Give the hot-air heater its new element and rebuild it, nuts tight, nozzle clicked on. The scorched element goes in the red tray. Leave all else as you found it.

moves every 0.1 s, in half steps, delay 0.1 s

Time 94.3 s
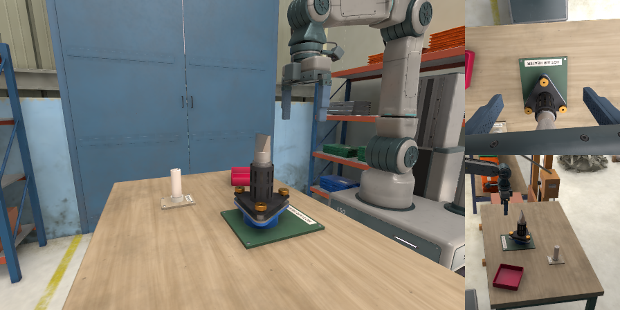C513 R542506382500600501541501409110e622438418

hold
R495504512500506497500
R488510532502514496500
R476522554503530489500
R462532572504546480500
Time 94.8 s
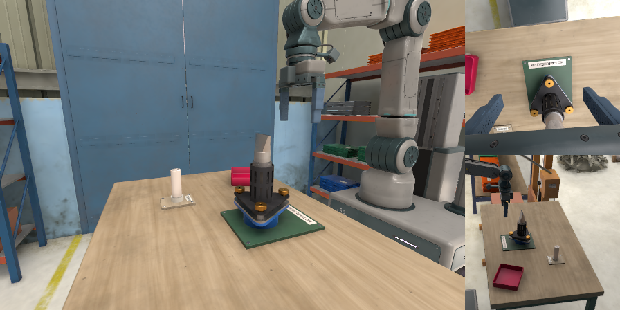C513 R540508387502600501534500406110e621438418

R448544568504560475500
R438552550503566473460
R435554520499568472460
R432554496494568473460
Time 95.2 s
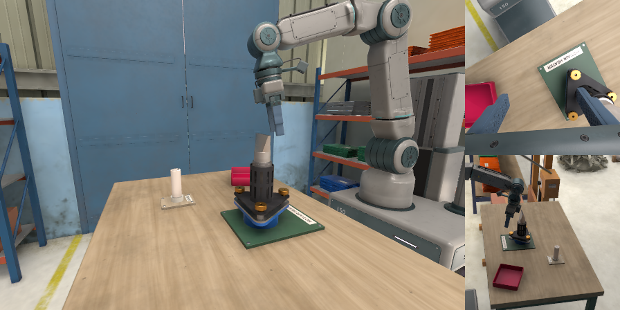C513 R529517399521598498490500400077e605441415

R435552475491566475480
R437550460489566475500
R433554450486566478500
R430560442483564481500
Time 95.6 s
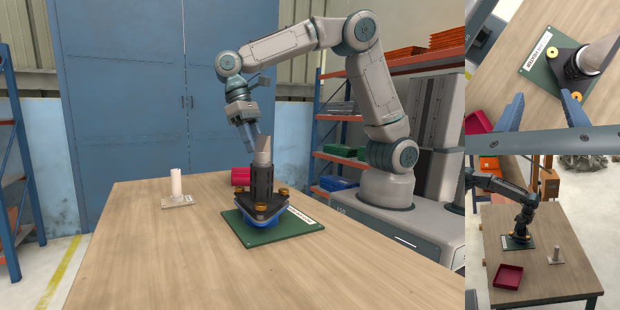C513 R515528393534591477444500417050e583449411

R442564447485550486500
R463566458491528492500
R483560469496512498500
R495552480
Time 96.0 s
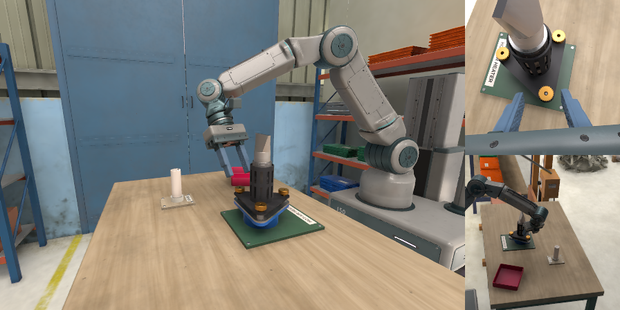C513 R505542383532586460422501438050e569459409

R502534490
R502514496
hold
hold
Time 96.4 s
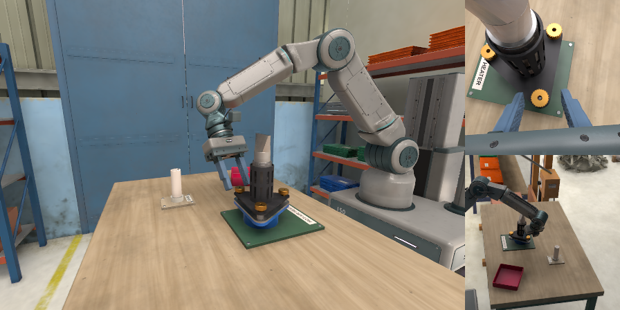C513 R505548381532586459421500439050e566461408

R501502501
R504508502
R505514503
R504510502
hold
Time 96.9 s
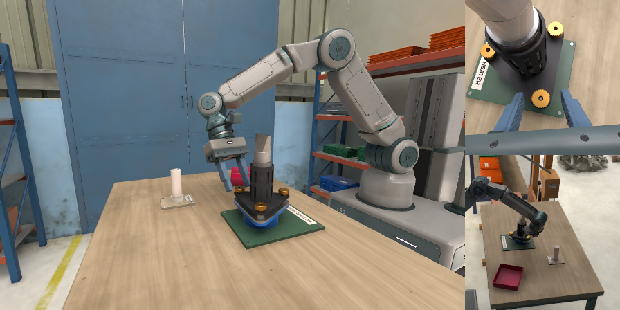C513 R505549382532586459421500438050e566461408

hold
R500500500500500500462
hold
hold
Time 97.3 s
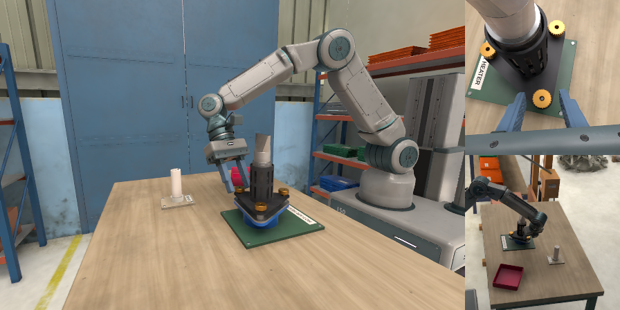C513 R505550382532586460421500438022e566461408

R500500500
R500500500500492500500
R500500500500476500500
R500500500500464500500
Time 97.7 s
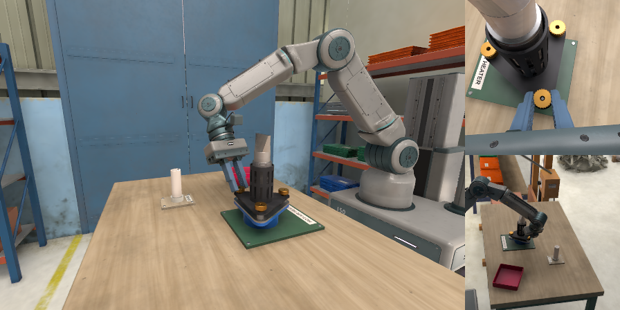C513 R505550382533586460422500437022e566461408

R500500500500460500500
R500500500500460500500
R500500500500460500500
R500500500500460500500
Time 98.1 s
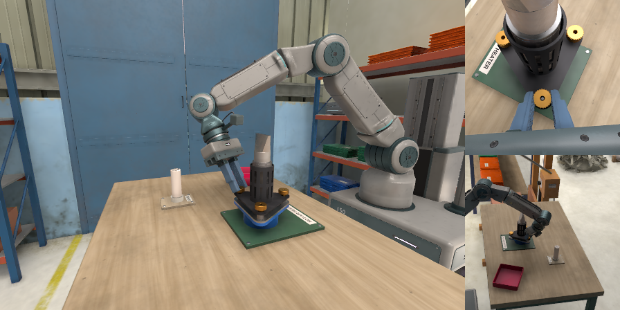C513 R506550382542586471443500418022e562465406

R500500500500460500500
R500500500500460500500
R500500500500460500500
R500500500500470500510
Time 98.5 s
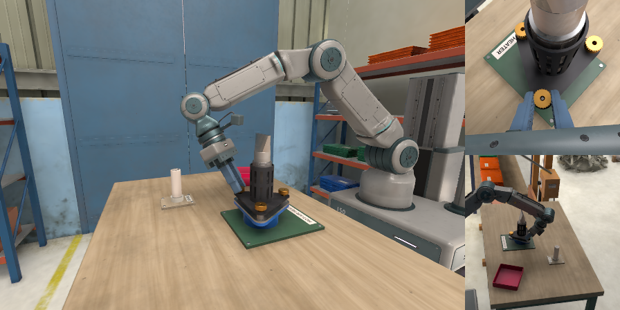C513 R506550382549586484469500405022e559469404

R499500499500486500507
hold
hold
R501500504500504500500
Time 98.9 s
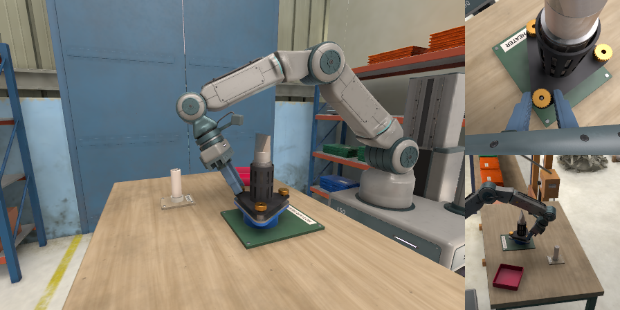C513 R505550382551586491482500402029e558470402

R504500510500514500500
R512500511500520500500
R527500500500522500500
R526500490501522499500
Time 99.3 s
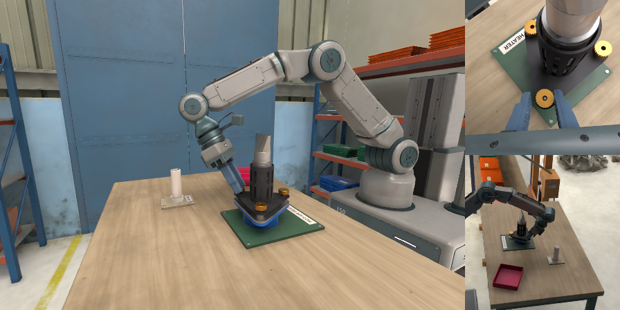C513 R506550383550586487474500403030e559469404

R507500478501522499500
R475500484501522499500
R446500508500522500500
R448500525499522501500
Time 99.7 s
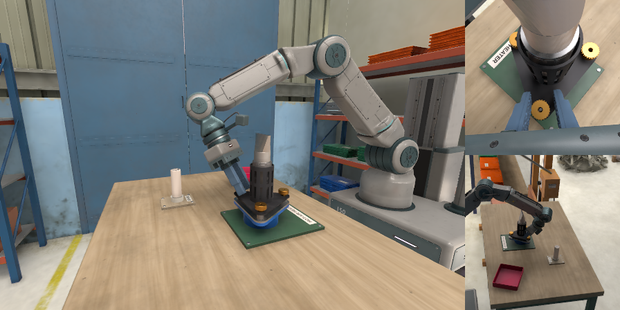C513 R508550380548586480459501409031e561467404

R481500527499522501500
R525500513499522501500
R553498485499522501500
R546498464500516500500
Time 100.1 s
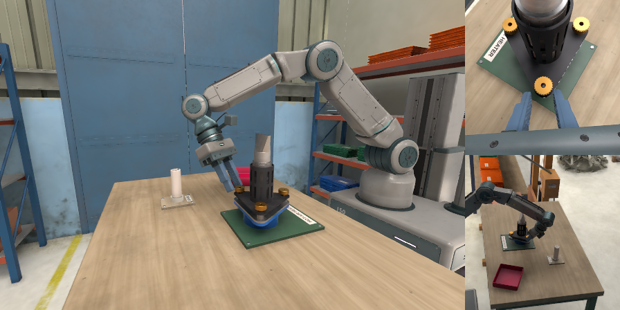C513 R503550385543586472445500417031e560467407

R516498470501508499500
R474498491
R448502520
R454502536
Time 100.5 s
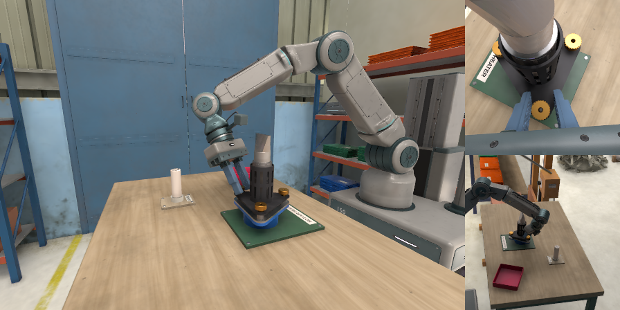C513 R507550379541586469438501421031e563464406

R486502529
R525502507
R552498480
R545498463
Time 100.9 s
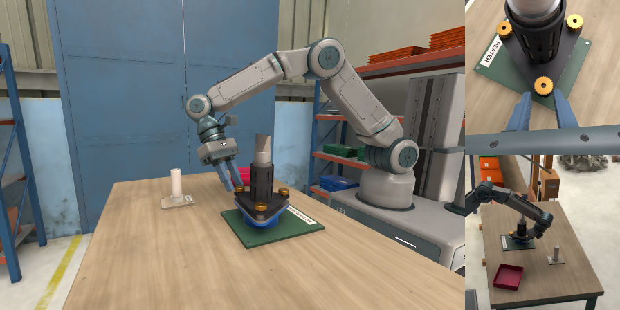C513 R504550385540586468438500421030e561465408

R516498470
R474498491
R448500520
R454500536
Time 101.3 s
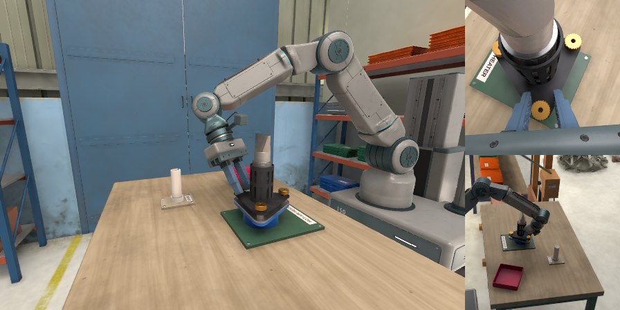C513 R507550379541586469439501421032e563464406

R486500529
R526502509
R552500480
R545498463
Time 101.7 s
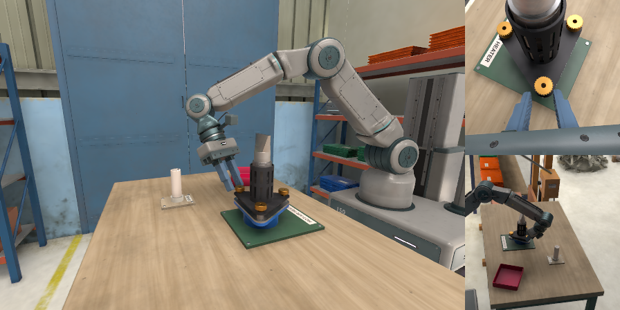C513 R504550385540586468438500421031e561465408

R515498468
R474500491
R449502521
R454502536
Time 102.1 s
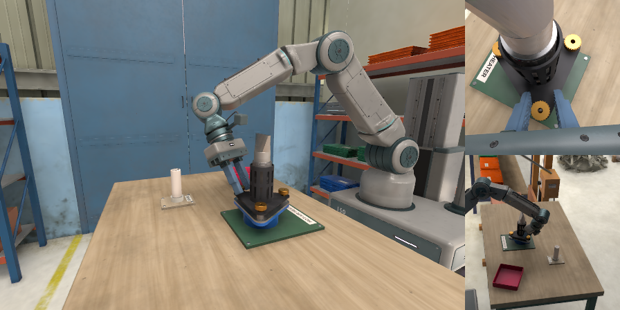C513 R507550379541586469439501421031e563464406

R484502530
R524502508
R549500480
R542498463
